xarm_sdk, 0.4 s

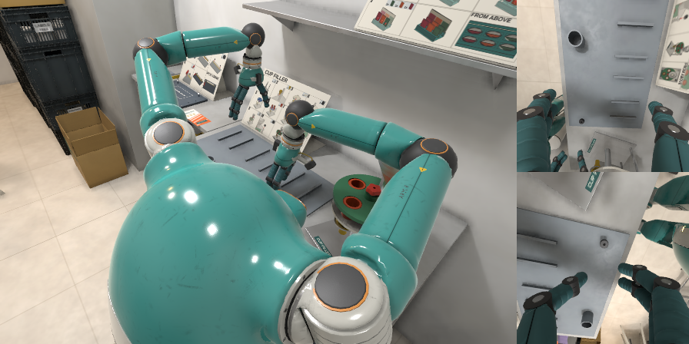R 300 155 195, -4 14 -99, -96 -28 0, 43, tips 0 -31 145, 12 29 146, -12 29 146. L 396 415 302, 0 0 -100, 100 0 0, 126, tips 0 75 145, 12 -74 147, -12 -74 147. Base. Camera -192 -291 748, 53 58 -62, 76 -65 4
right.set_servo_cartesian([299.9, 155.1, 195.4, -179.9, 8.4, -74.0])
right.set_gripper_position(290)
right.move_thumb(0.0, -30.7, 145.3)
right.move_index(11.5, 29.5, 146.3)
right.move_middle(-11.5, 29.4, 146.3)
left.set_servo_cartesian([395.8, 415.1, 302.5, -179.8, -0.1, 89.8])
left.set_gripper_position(850)
left.move_thumb(0.0, 75.3, 145.4)
left.move_index(11.5, -73.9, 147.1)
left.move_middle(-11.5, -73.9, 146.7)
base.move(0.0, 0.0, 0.0)

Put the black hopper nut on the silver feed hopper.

right.set_servo_cartesian([297.5, 153.0, 117.5, -180.0, 8.4, -74.0])
right.set_gripper_position(292)
right.move_thumb(0.0, -31.0, 145.4)
right.move_index(11.5, 30.1, 146.3)
right.move_middle(-11.5, 30.1, 146.3)
left.set_servo_cartesian([396.4, 414.9, 301.9, -179.7, -0.1, 89.8])
left.move_thumb(0.0, 74.6, 146.1)
left.move_index(11.5, -73.8, 147.2)
left.move_middle(-11.5, -73.8, 146.8)
base.move(-0.1, 0.0, 0.0)
